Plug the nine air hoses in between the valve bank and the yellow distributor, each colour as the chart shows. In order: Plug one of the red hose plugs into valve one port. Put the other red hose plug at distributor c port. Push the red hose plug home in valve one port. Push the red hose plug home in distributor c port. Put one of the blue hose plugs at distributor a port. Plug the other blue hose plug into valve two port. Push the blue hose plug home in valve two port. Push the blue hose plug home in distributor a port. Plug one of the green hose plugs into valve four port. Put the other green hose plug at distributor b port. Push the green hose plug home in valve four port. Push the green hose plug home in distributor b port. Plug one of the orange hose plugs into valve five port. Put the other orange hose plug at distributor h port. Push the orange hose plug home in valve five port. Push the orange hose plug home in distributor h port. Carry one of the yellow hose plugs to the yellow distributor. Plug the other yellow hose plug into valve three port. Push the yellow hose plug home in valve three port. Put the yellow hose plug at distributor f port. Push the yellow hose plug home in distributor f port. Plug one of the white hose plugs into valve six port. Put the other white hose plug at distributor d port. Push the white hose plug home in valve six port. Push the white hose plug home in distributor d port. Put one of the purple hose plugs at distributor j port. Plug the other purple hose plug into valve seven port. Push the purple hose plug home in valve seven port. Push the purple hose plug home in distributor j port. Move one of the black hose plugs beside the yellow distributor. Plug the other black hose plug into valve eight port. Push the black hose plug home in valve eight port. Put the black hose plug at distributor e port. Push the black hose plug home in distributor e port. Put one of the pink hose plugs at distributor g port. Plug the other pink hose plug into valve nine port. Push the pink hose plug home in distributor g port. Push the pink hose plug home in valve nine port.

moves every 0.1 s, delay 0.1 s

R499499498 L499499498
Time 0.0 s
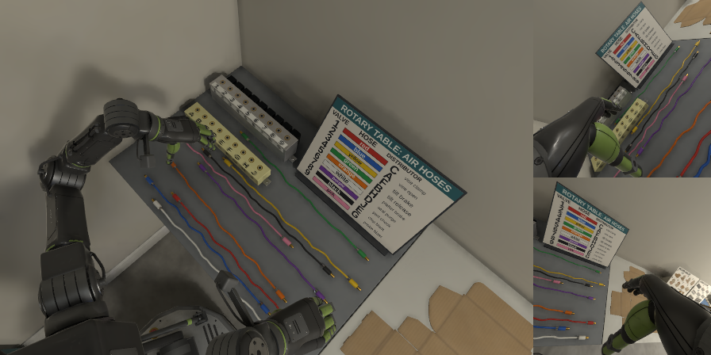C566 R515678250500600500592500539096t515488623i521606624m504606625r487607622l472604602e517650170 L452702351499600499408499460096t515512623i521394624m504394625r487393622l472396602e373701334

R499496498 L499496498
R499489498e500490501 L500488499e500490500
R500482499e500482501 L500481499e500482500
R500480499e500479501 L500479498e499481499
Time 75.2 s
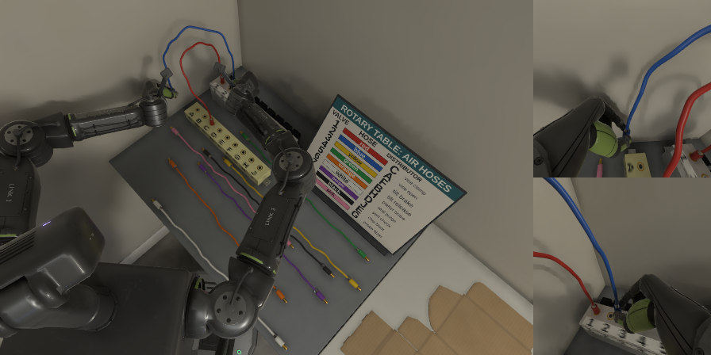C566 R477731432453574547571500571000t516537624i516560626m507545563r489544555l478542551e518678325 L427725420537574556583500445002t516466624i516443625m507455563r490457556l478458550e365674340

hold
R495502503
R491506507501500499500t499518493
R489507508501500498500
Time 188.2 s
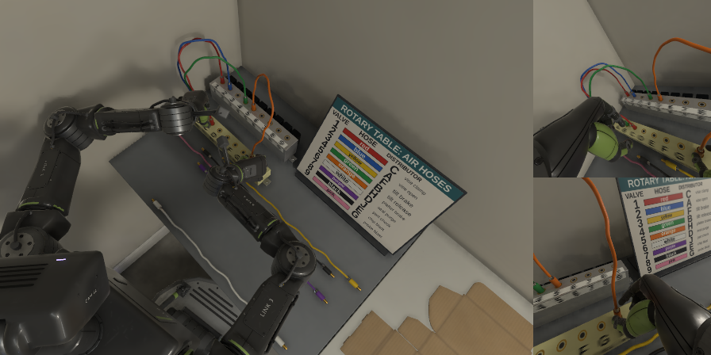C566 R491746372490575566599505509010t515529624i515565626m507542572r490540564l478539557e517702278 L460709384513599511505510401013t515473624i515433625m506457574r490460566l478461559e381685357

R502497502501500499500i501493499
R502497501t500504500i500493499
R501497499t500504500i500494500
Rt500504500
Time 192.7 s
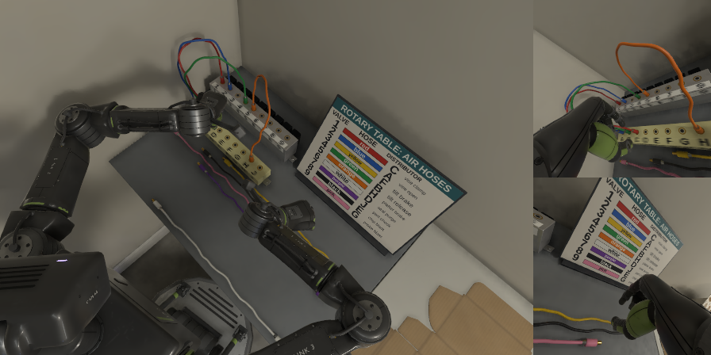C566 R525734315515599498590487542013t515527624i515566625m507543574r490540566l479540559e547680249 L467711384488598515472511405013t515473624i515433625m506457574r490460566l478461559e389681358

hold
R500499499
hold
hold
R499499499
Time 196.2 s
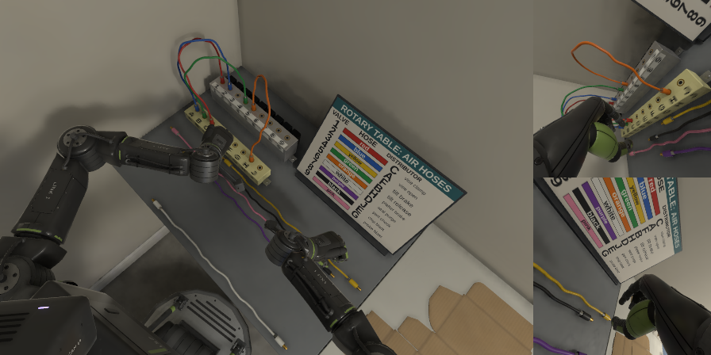C566 R551740288538584462578493562013t515527624i515566625m507543574r490540566l479540559e548677225 L465725367460585535445509417013t515473624i515433625m506457574r490460566l478461559e394684343

R526516486487494493500 L499515496505508511500
R525520486487495494500 L500515496504508511500
R522524488488495495500 L500515496504508511500
R513524493493497496500 L499512497504506509500
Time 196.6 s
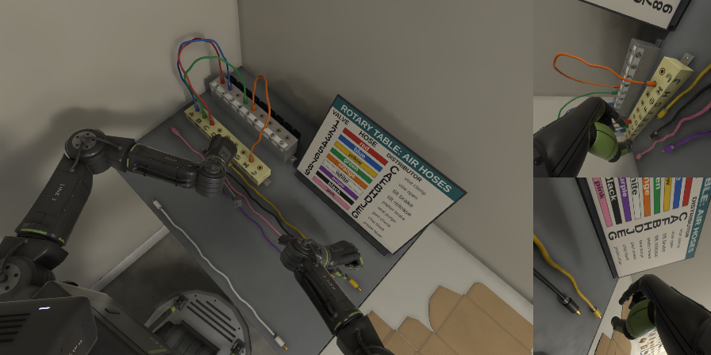C566 R563748281549571450572499570013t515527624i515566625m507543574r490540566l479540559e549679225 L465732366451574546434503425013t515473624i515433625m506457574r490460566l478461559e397686342

R503521497 L499508497503504506500
R499511499 L498504498501502503500
R498502500
hold
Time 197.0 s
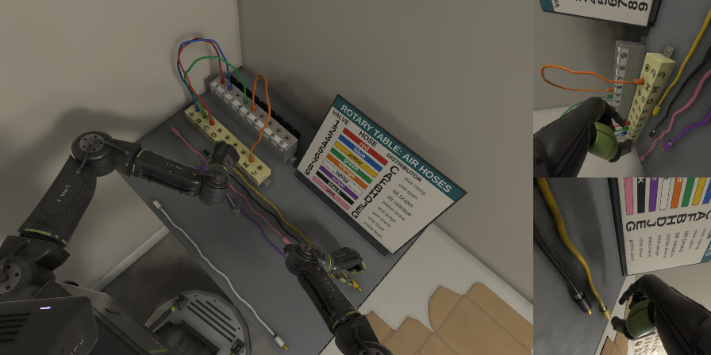C566 R566756280552568448571500571013t515527624i515566625m507543574r490540566l479540559e548683226 L464735366448568551430500429013t515473624i515433625m506457574r490460566l478461559e399687342

hold
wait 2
R498499500
hold
hold
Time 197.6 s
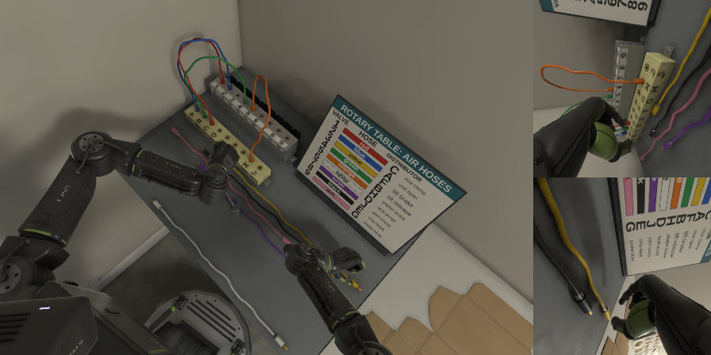C566 R565756280552568448571500571013t515527624i515566625m507543574r490540566l479540559e548683226 L464735366448568551430500429013t515473624i515433625m506457574r490460566l478461559e398687342

hold
R499506495500501500500t500503499i500497499
R500513492t501508498i501492498m500500498r500500498l500500499e499505502
R500514494501501500500t500503499i500497499m499500500r499500500l500499500
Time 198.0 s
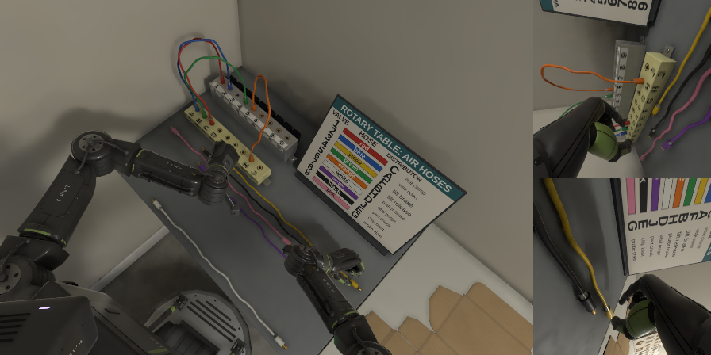C566 R565759279551568448571500570008t515530624i516563624m507543574r490540566l479540559e548684226 L464735366448568551430500429013t515473624i515433625m506457574r490460566l478461559e398687342

R499510498t501507498i501494498m500500498r500501498l500500499
R499507499500500500500t501512497i502489497m500500497r500500497l500500497
R499505500t501512497l501500497
Rt501507498i501493498m500500497r500500497l501501497
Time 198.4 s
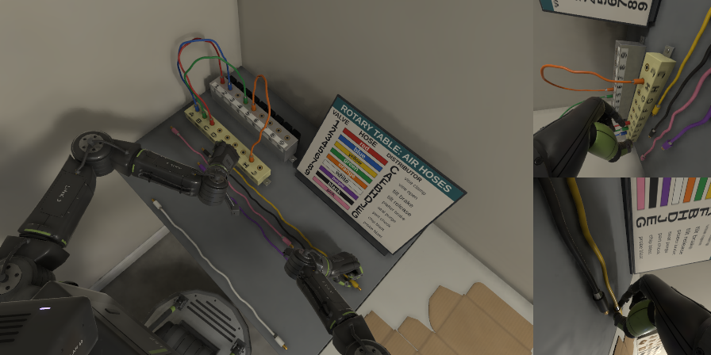C566 R566763278551568448572500570001t514535622i516559624m506543570r490540563l479539557e548686227 L464735366448568551430500429013t515473624i515433625m506457574r490460566l478461559e398687342

R499502499t502505499i500495499m500500497r500500497l501501498
Rt503501500i500498499m500500497l500500498
Rt503499501i499500500m500500497r500500497l500500498
Rt503501500i500498499m500501498r500501498l500501498
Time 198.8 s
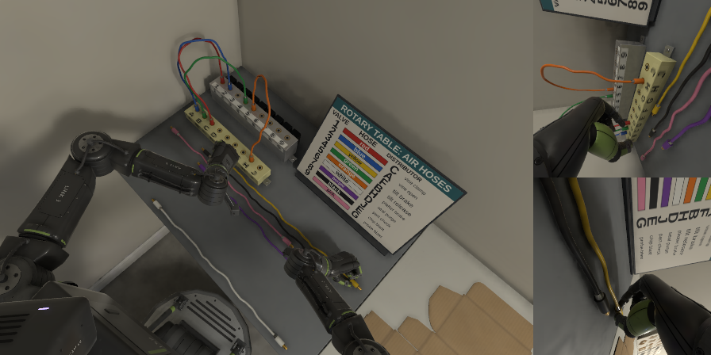C566 R565763278551568448572500570002t514534623i516560624m507543567r490540560l479540554e547686227 L464735366448568551430500429013t515473624i515433625m506457574r490460566l478461559e398687342

R499500499t504514495i502487495r500502499l500501500
Rt505528488i505475489
R499499499t506532484i506471485m500500499r499501499l500500499
Rt506532484i506470484m500500498r499501498
Rt506532484m500501498l500501498
Rm500501498r500501498
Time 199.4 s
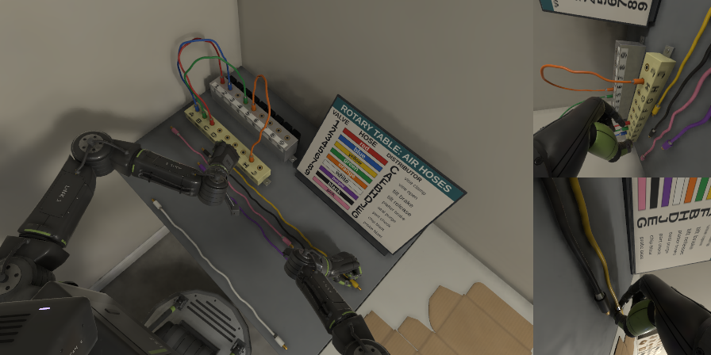C566 R565763278551568448571500570000t515536623i516558623m507545564r490542557l478541552e548686227 L464735366448568551430500429013t515473624i515433625m506457574r490460566l478461559e398687342

R498497500i506469484
R497495502
R497491502
R496490502
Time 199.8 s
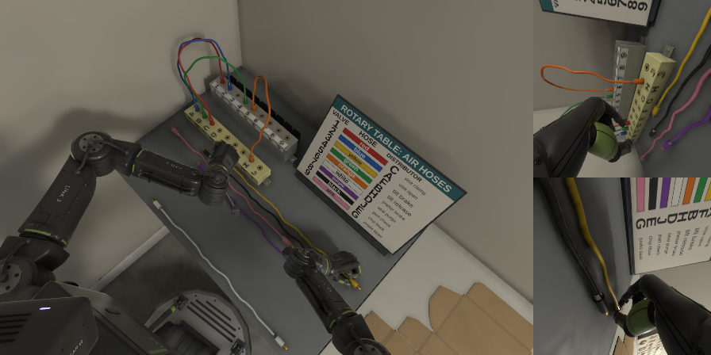C566 R565761279551568448571500570001t515536623i516558624m507545563r490543556l478542551e548685227 L464735366448568551430500429013t515473624i515433625m506457574r490460566l478461559e398687342

R497493500
hold
hold
hold
R507498492 L510502492e513499497
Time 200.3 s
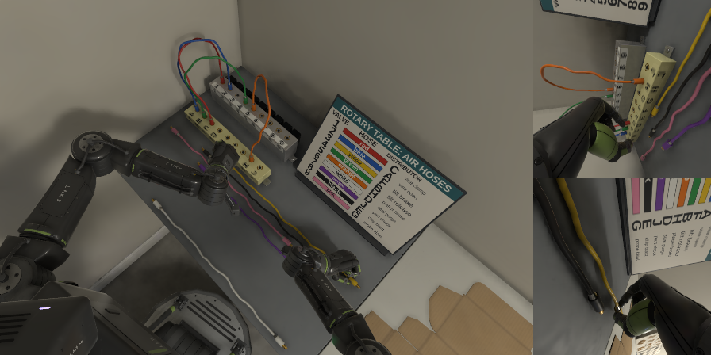C566 R564760279551568448571500570001t516536623i516558624m507545563r490543556l478542551e548685227 L464735366448568551430500429013t515473624i515433625m506457574r490460566l478461559e398687342

R515498484 L522504484
R522499476 L533505477500501500500
R527499471e506494472 L540507473
R528499469e505493471 L542507471
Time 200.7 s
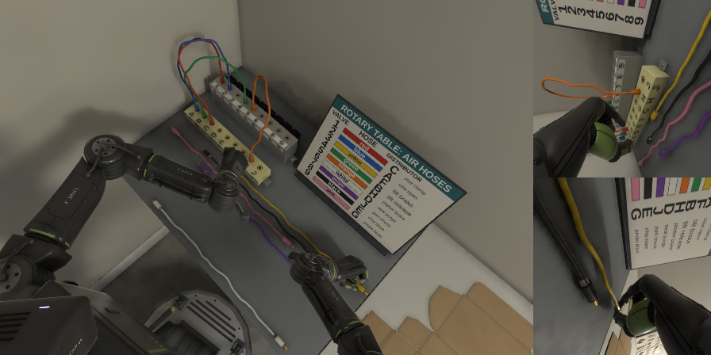C566 R572760272551568448572500570001t516536623i516558624m507545563r490543556l478542551e550683216 L476738359448568551429499429013t515473624i515433625m506457574r490460566l478461559e413689337

R528499469e504495469 L541507472501501500500
R527499470e503496468 L540509472
R526498471e500501467 L539509473
R526497471e499504466 L532517478e530519468
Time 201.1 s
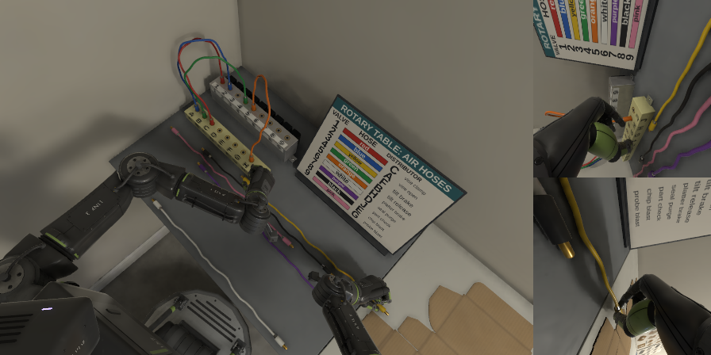C566 R585760258551569448571500570001t516536623i516558624m507545563r490543556l478542551e552682201 L495742346448568552429499430013t515473624i515433625m506457574r490460566l478461559e432693325

R527498471 L524527484501501498500e520529471
R521500476 L511533491e510532478
R515496484 L502523498
R506498492 L497514501
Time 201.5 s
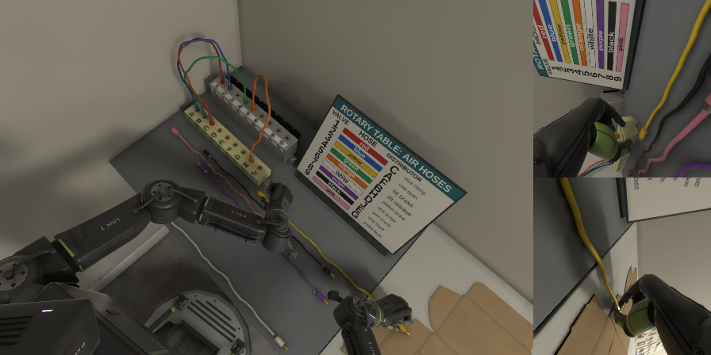C566 R596760247551569448572500570001t516536623i516558624m507545563r490543556l478542551e551681191 L504753340448568552429500430013t515473624i515433625m506457574r490460566l478461559e437704315

L498504501
L498500500
hold
L498500499
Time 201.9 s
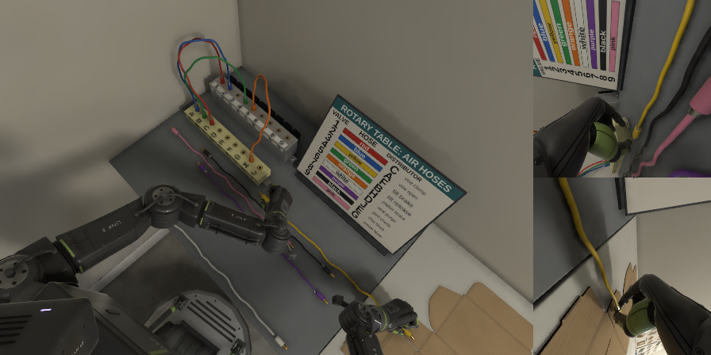C566 R597760246551568448571500570001t516536623i516558624m507545563r490543556l478542551e551681191 L504756340449568552429501430013t515473624i515433625m506457574r490460566l478461559e437704315

L499505498t500494499i500505499
R499498500 L499510497499499501500t500498500i500502500
L499512498t501492498i501507498m500500499r500500499l500500499
L499511499t500501500i500498500m500500501r500500501l501500500
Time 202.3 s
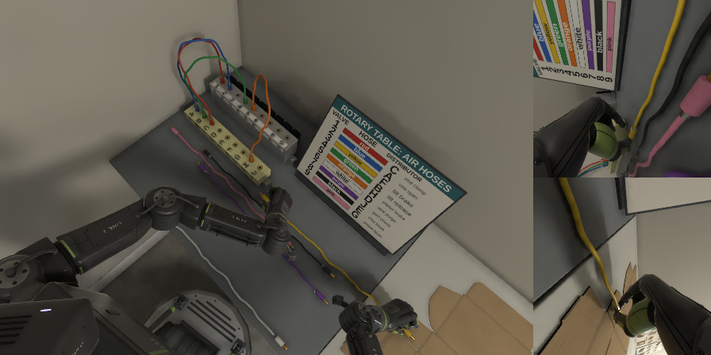C566 R598760246551568448571500570001t516536623i516558624m507545563r490543556l478542551e551681191 L504758340448568552429500429009t515470624i515436625m506457574r490460566l478461559e438706314

L498508500t500495499i500505499m500500499r500500499l501500499e500510494
L498504500t501491498i501509498m500500497r500500497l500500497e499510495
L498502499t501487496i502513496r500500497l500500497
Lt500506501i499496501m500499502r500500502l500500501
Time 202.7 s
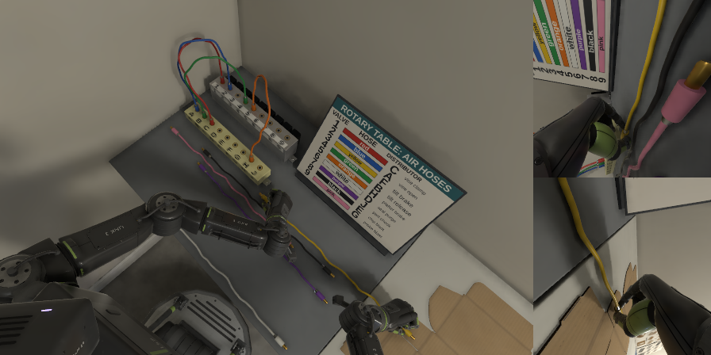C566 R598760246551568448571500570001t516536623i516558624m507545563r490543556l478542551e551681191 L504762340448568551429499429003t515466623i516439624m507457572r490460565l479460558e438709312

Lt500508502i499494502m500500502r500500502l500500502
Lt500509502m500500502r500500502
Lt500507502i499494502m500500501r500500501l500500501
L498501501t500496501i500502501
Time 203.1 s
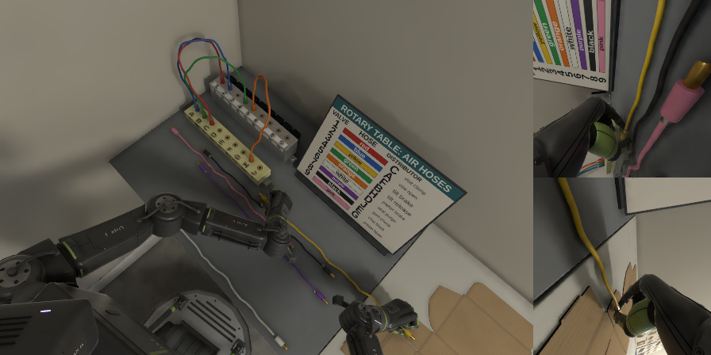C566 R598760246551568448571500570001t516536623i516558624m507545563r490543556l478542551e551681191 L504762339448568552429499429010t514472624i515437625m507457573r490460565l478460559e438709311

L498501502t501493500i501504500
L497501503t501490499i501506500
Lt501491499i501506500
Lt501497500i501504500
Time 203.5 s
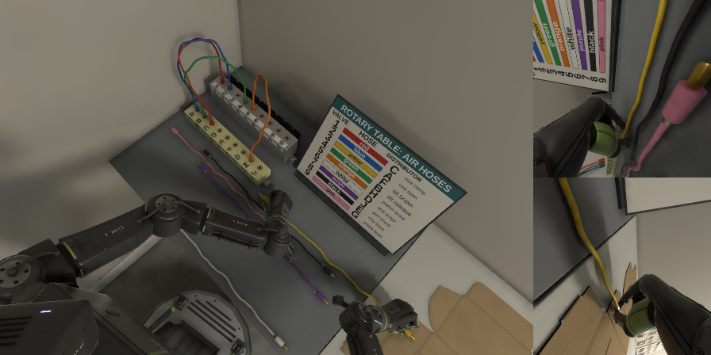C566 R598760246551568448572500570001t516536623i516558624m507545563r490543556l478542551e551681191 L504762340448568552429500430003t515467625i515440626m507457574r490460566l478461559e438709312

L496502502t501488496i502511496m500500499r500500499
L497501501t503474489i505525488m500500497r500500497l501500498
L499499499t505462480i508536479
L500496497i508537478m500500497r500500497l501500497
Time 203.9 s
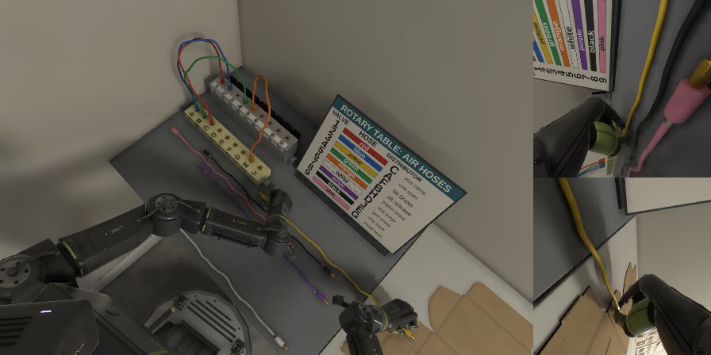C566 R598760246551568448571500570001t516536623i516558624m507545563r490543556l478542551e551681191 L504762340448568552429500429000t515464624i516441626m507456572r490460564l479461558e438709311

L501492495t505463480i508537478m500500497r500500497
L502490496t505468484i507533482m500500497r500500497l500500498
L501493498t504475489i505526488m500500497r500500497l500500498
Lt503483494i504519493m500500497r500500497l500500498
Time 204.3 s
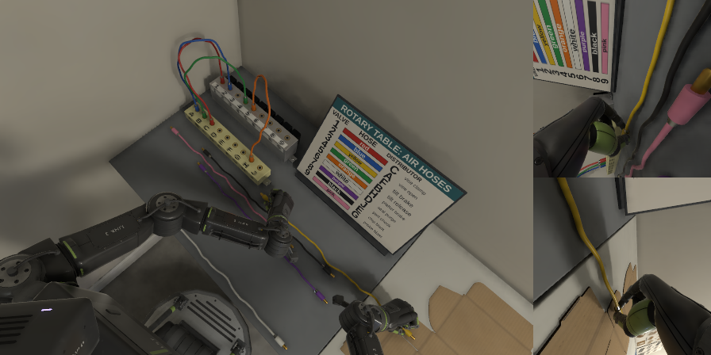C566 R598760246551568448571500570001t516536623i516558624m507545563r490543556l478542551e551681191 L505760339448568551429499429000t514463624i516441626m507456569r490460561l479460556e439708311

Lm500500497l500499498
Li502519492m500500497r500499497l500499498
Lm500500497l500499498
hold
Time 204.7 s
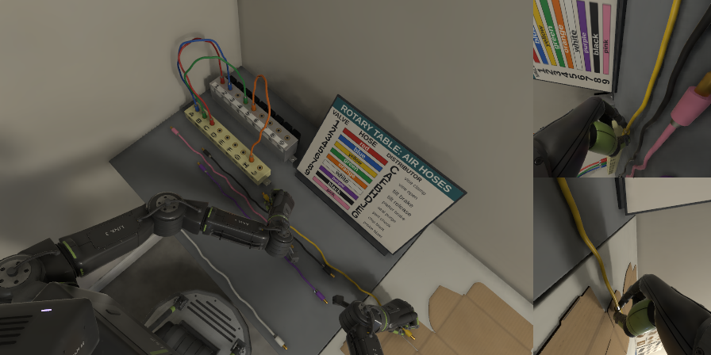C566 R598760246551568448572500570001t516536623i516558624m507545563r490543556l478542551e551681190 L505760339448568551429499429001t513464624i516441626m507456565r490460558l479459553e439708311

Lt505481493i503518493m500499498r499499499l500499499
L498501499
L498505499t504483494i503515494
L499506499t501493498i501506498
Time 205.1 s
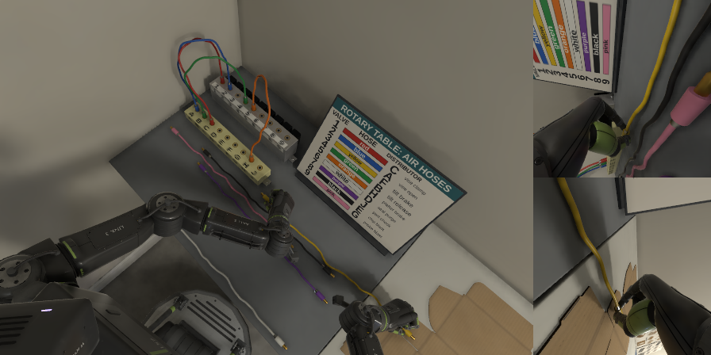C566 R598760246551568448571500570001t516536623i516558624m507545563r490543556l478542551e551681190 L505760339448568551429499429001t515465625i516442625m507455563r490459556l478458551e439709311

L499503500t499501500i500499500m500501501r501501500l500501500
Lt498503500i499498500
Lt499505500i499496500
Lt500507499i499494499m500500503r500501502l501501503
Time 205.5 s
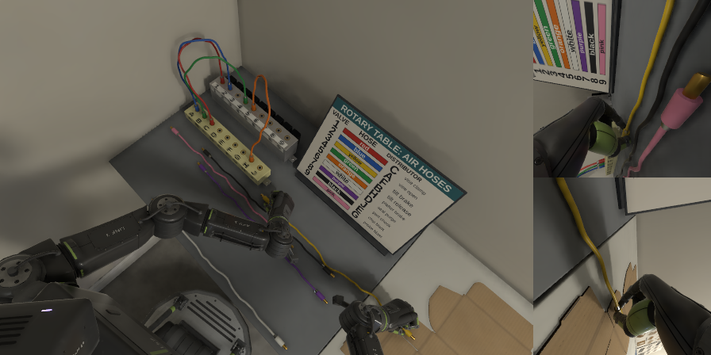C566 R598760246551568448571500570001t516536623i516558624m507545563r490543556l478542551e551681190 L505762339448568551429499429004t514467625i516439626m507456563r490459557l478459551e439709310

Rt506532484i506469482 L498500500t501497500i500502500m499500510r499500510l501502508
Lt501493500i501505500m499500510
L498501500t501494500i501504500
Lt500494500i501507500
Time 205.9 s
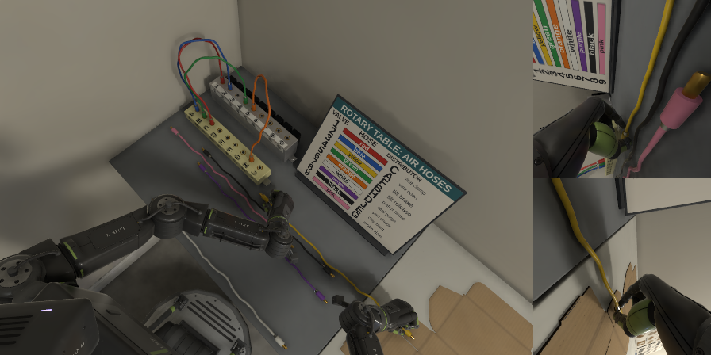C566 R598760246551568448571500570001t516536623i517558624m507545563r490543556l478542551e551681191 L505762339448568552429499429004t515466625i515438626m506457573r490460565l479461559e439709310

L498502499t501495498i501506498
Lt502480492i503520492m500500498r500500498l500499498
Lt505468484i507533483m500500497r500500497l501500497
L498500498t505464481i508537479l501500497
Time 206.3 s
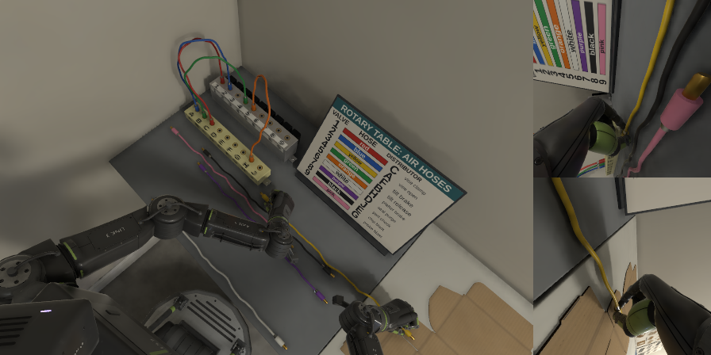C566 R598760246551568448571500570001t517536623i517558624m507545563r490543556l478542551e551681191 L506762339448568552429500429000t515462624i515440625m506456573r490460565l478461558e439709310

L498497498m500500497r500500497l501499497
L499493498m500500497r500500497l501499497
L499490499t504472486i506530484m500500497
L499492499t503479491i505523490m500500497r500500497l500500498
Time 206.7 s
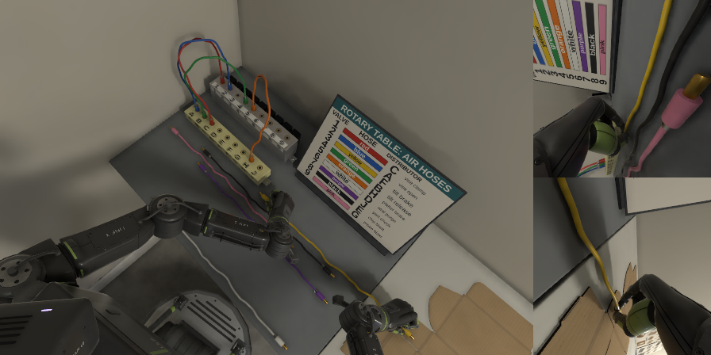C566 R598760246551568448571500570001t517536623i517558624m507545563r490543556l478542551e551681191 L506761338448568551429499429000t515460623i516443625m506456569r490460561l479460555e439709311

Lt502486495i503516494m500500497l500500498
Lm500500497r500499497l500500498
Lt502484494i503517493m500500497r500499497l500499498
hold
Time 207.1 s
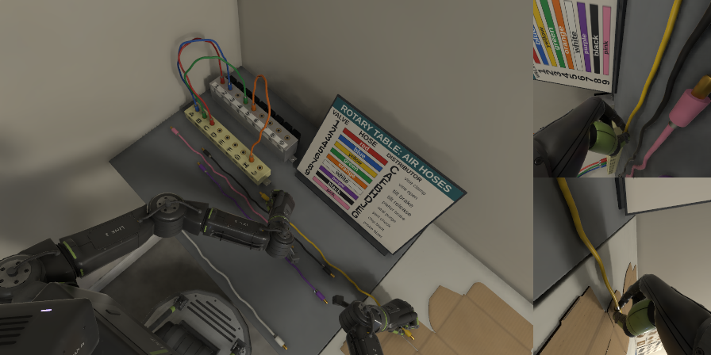C566 R598760246551568448571500570001t517536623i517558624m507545563r490543556l478542551e551681191 L506760338448568551429499429000t516461623i517443625m506456566r490459558l479460552e439708311

Lm500500497r500499498
L498498500
hold
Lm500499500r500498499l500499500
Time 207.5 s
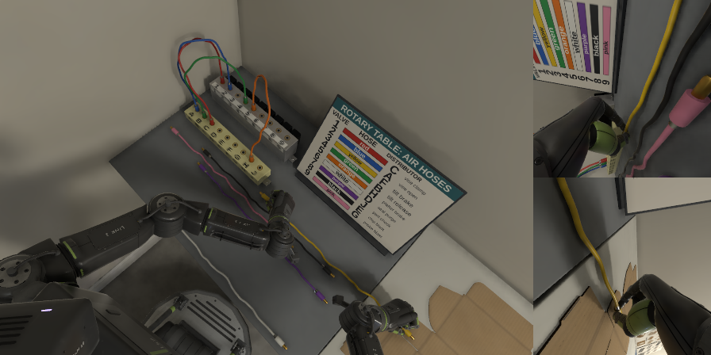C566 R598760246551568448571500570001t517536623i517558624m507545563r490543556l478542551e551681190 L506759338448568551429499429000t515461623i516443625m506456563r490458556l478459551e439708311

L498499500
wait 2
L498503500
L498506500t502484494
L499505500t501490497i502512496m500500502r500501502l500501501
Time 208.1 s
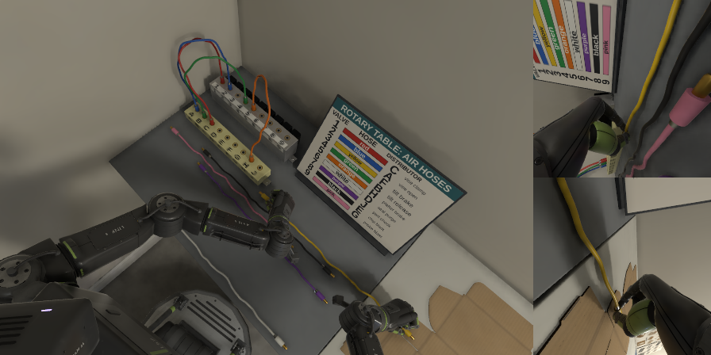C566 R598760246551568448571500570001t517536623i517558624m507545563r490543556l478542551e551681191 L505761339448568551429499429000t515461623i516443625m506455563r490457555l478458551e439709310

L499502500t500502500i500501499m500501504r500502506l501502503
Lt500509501i499494500m500502509r500501506l501502507
L497499500t500510500i499492500m500501505r500502508l500501504
L495499502t500510500
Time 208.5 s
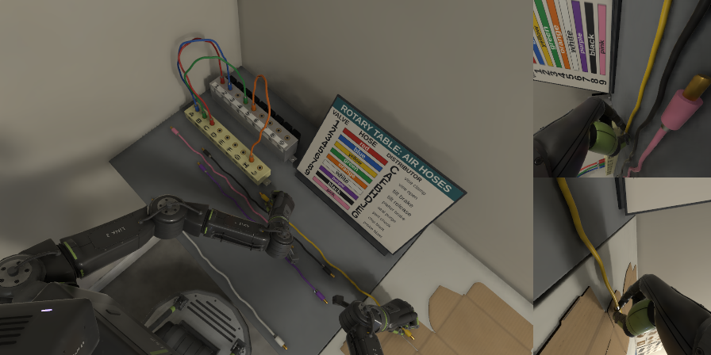C566 R598760246551568448571500570001t517536623i517558624m507545563r490543556l478542551e551681191 L506762339448568551429499429000t515464624i516441625m506456567r490458560l479460554e439709310

L493500505t500495500i501503500m500500504l500501503
L494501504t500495500i501504500
L497501501i500504500
Lt500495500i500505500
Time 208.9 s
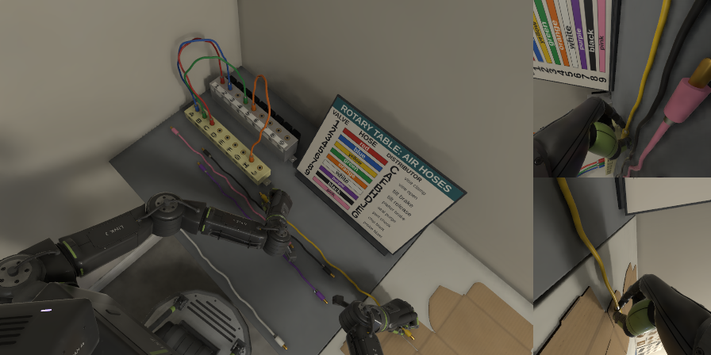C566 R598760246551568448571500570001t517536623i517558624m507545563r490543556l478542551e551681191 L504762340448568552429499429004t515466624i516438625m506457574r490460566l478461559e437710312

L498501499500500500500t500496500
Lt501500500i500502500
Lt502487495i503516494m500500498r500500499l501499499
L498499500t504473487i506529486m500500497r500500497l501499497
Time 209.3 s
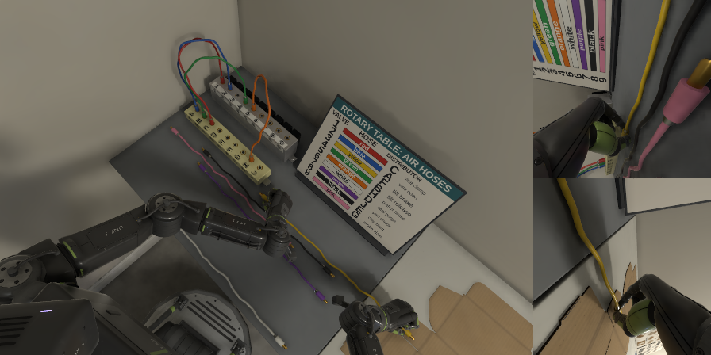C566 R598760246551568448571500570001t517536623i517558624m507545563r490543556l478542551e551681191 L504762340448568552429500430003t515466625i515439626m506457574r490460566l478461559e438710312

L499497499t505464481i508536479m500500497
L499493498t504468484i507532483m500500497r500500497l501500497
L499490498t503475489i505526488m500500497r500500497l500500498
L499492500t502483494i503518493m500500497l500500498
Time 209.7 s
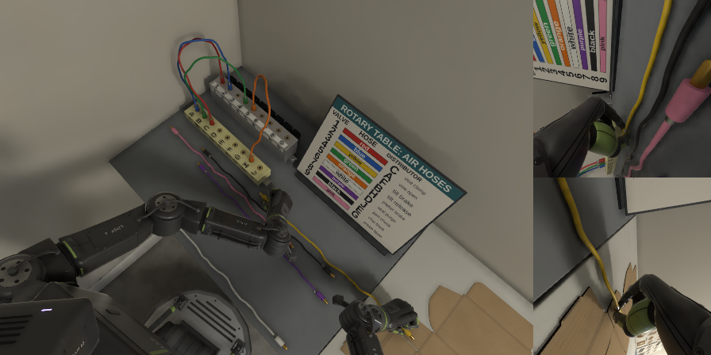C566 R598760246551568448571500570001t517536623i517558624m507545563r490543556l478542551e551681191 L504761340448568552429499429000t515463624i516441625m507456570r491460562l479461556e437709312

L499496500t502484494i503517493m500500497r500500497l500500498
Lm500500497l500499498
Lm500500497r500499497l500499498
R498497500 L498497500
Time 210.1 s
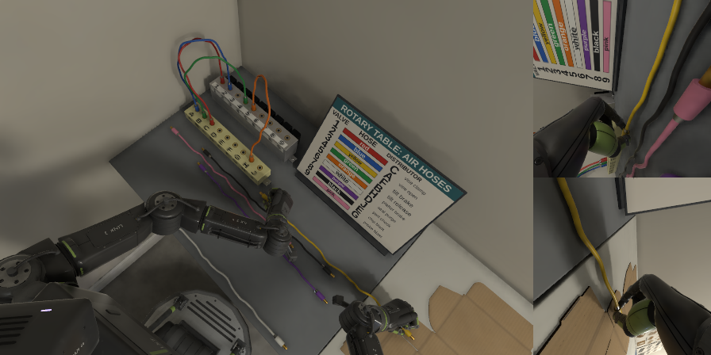C566 R598760246551568448571500570001t517536623i517558624m507545563r490543556l478542551e551681190 L504760340448568552429499429001t515464624i516441625m507456567r491460559l479460553e438709312

R496486502 L496486501m500500497l500499498
R494474505501499500500 L492474503499499499500r499499498e495487513
R487465511503499502500 L483466508497499497500e487485523
R480462518504498504500 L474463514496498496500t502481493i504519492m500499499r499499499l500499499e476485530
